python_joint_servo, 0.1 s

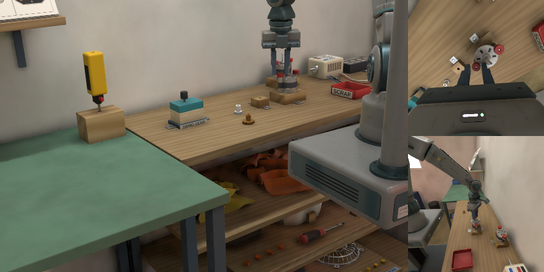R joints 37 25 43 114 -23 49 -131, 506 -16 901, 1 -1 -100, -51 -86 0, 26. Torso joints 440. Camera -677 889 1252, 83 -44 -35, -48 -87 -4
arm.servo_j([0.642, 0.432, 0.749, 1.987, -0.403, 0.856, -2.282])
arm.gripper.move(0.026)
torso.move(0.440)

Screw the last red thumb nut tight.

arm.servo_j([0.723, 0.464, 0.854, 1.990, -0.465, 0.871, -2.612])
